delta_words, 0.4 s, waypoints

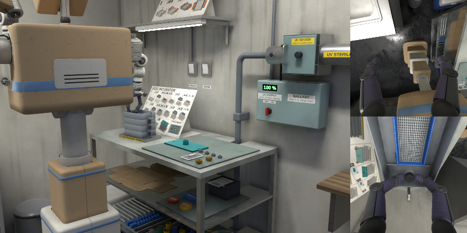R -242 312 1903, -14 98 13, -66 0 -75, 21, tips 0 -17 145, 0 20 145. L -746 60 1551, 0 100 1, 82 0 58, 126, tips 0 75 146, 0 -74 147. Base. Camera 458, 0 18 98, 100 1 0

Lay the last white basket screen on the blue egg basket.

R right 9 up 50 near 8 ccw 2 open 5t500495501i500502501 L right 0 tipaway 0 B500500500
